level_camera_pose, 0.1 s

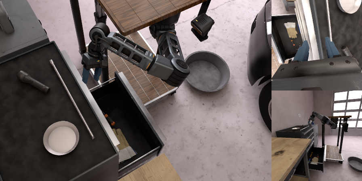R -135 1092 616, -20 86 -46, -77 -43 -47, 50. Camera 1984, 5 89 46, 100 -6 0
R466773404480586454423457453050

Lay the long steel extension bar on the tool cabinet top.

done
